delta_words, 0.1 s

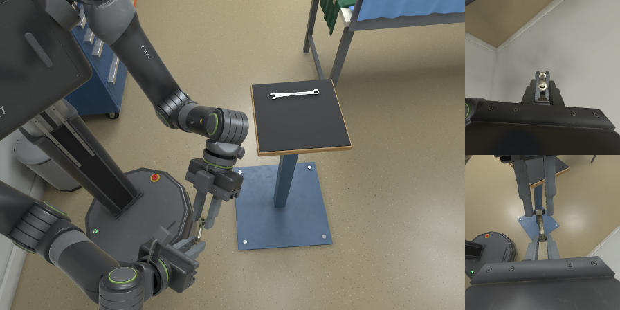R -117 667 174, 42 71 56, 86 -11 -50, 16. L -97 627 218, -30 69 -66, 82 -17 -55, 25. Camera 824, -5 86 51, 100 5 0

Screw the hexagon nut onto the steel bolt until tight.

R right 0 close 15 L left 1 tipaway 8 ccw 18 tipleft 17 close 25
